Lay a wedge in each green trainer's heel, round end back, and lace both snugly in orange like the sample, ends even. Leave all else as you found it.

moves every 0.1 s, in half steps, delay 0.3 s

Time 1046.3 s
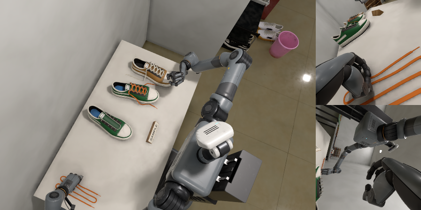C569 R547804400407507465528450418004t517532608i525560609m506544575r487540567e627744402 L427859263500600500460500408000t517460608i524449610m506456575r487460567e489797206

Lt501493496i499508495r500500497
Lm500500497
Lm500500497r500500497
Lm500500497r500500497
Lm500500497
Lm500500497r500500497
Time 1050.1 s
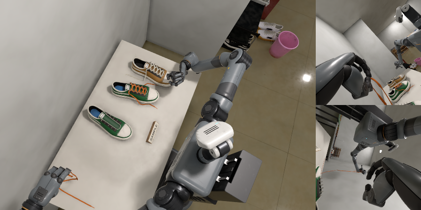C569 R547804400407507465528450418004t517532608i525560609m506544575r487540567e627744402 L444725269529572564464570438000t517460608i524449610m506455564r486457556e477768207

L546380525516506496500e483452532
Re502500499 L550382530514506497500e481448540
L551382532514506499500
L552384534516506498500
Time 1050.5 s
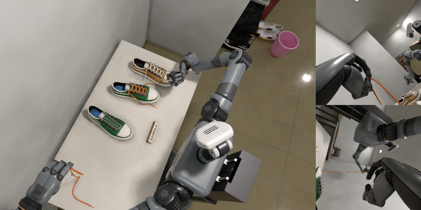C569 R547804400407507465528450418004t517532608i525560609m506544575r487540567e627744402 L453698273533562571464578449000t517460608i524449610m506455564r486457556e473758213

L554384533516508498500
L553384531514508497500
L553382531514506497500
L554384533516506498500
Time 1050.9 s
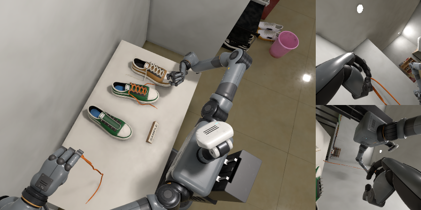C569 R547804400407507465528450418004t517532608i525560609m506544575r487540567e627744402 L465672279539554575462583459000t517460608i524449610m506455564r486457556e470744223

L555388537516506498500
L555402547512504498500
L555418560508504499500
L557440576506502500500
